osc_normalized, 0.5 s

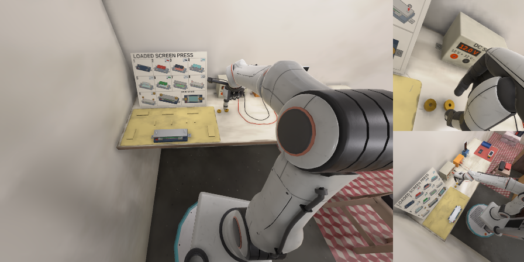R 670 108 71, 0 0 -100, 99 -11 0, 17, tips 22 39 176, 22 93 177, 9 61 104, -14 57 93, -30 56 84. Base. Camera 16 171 588, 62 12 -78, 18 -98 0

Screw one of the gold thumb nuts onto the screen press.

[0.019, -0.026, -0.137, -0.003, 0.001, 0.006, 0.67, 0.000, 0.000, 0.000, 0.000, 0.000, 0.000, 0.000, 0.000, 0.000, 0.000, 0.000, 0.000, 0.000, 0.000, 0.000, 0.000, 0.000, 0.000]
